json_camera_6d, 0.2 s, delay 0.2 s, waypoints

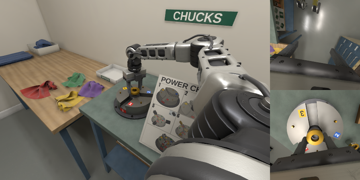R -2 -4 683, 0 81 59, 87 -29 39, 56. L -366 67 -7, 0 81 58, -61 46 -65, 110. Base. Head -53 36. Camera 1358, 0 -81 -58
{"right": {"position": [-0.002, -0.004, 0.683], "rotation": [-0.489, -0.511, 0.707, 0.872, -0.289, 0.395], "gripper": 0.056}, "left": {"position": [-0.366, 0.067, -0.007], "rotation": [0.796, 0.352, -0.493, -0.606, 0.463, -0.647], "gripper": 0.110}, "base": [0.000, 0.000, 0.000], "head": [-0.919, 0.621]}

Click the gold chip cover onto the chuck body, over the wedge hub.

{"right": {"position": [-0.002, 0.008, 0.691], "rotation": [-0.489, -0.511, 0.707, 0.872, -0.289, 0.395], "gripper": 0.045}, "left": {"position": [-0.366, 0.067, -0.007], "rotation": [0.796, 0.352, -0.492, -0.606, 0.464, -0.647], "gripper": 0.110}, "base": [0.000, 0.000, 0.000], "head": [-0.918, 0.620]}
